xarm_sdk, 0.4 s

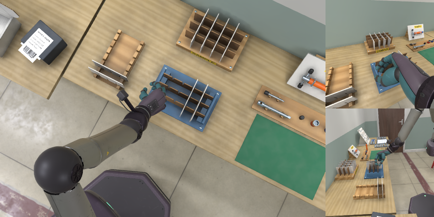R 500 315 133, 16 54 -83, 97 -26 2, 14, tips 15 33 124, 24 61 125, 6 61 126, -10 40 66, -22 39 60. Camera 383 78 1389, 8 12 -99, 77 -64 -1
arm.set_servo_cartesian([500.0, 315.0, 132.5, 178.7, -34.0, 75.6])
arm.set_gripper_position(121)
arm.move_thumb(15.3, 32.5, 124.3)
arm.move_index(24.0, 61.0, 125.3)
arm.move_middle(6.0, 61.5, 125.6)
arm.move_ring(-10.0, 39.9, 65.9)
arm.move_little(-21.5, 39.0, 59.6)

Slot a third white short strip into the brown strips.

arm.set_servo_cartesian([475.5, 394.2, 128.3, 179.9, -33.0, 102.8])
arm.set_gripper_position(120)
arm.move_thumb(16.0, 32.1, 124.1)
arm.move_index(24.6, 61.6, 125.4)
arm.move_middle(6.0, 61.3, 125.5)
arm.move_ring(-10.0, 39.9, 66.1)
arm.move_little(-21.1, 39.0, 59.4)
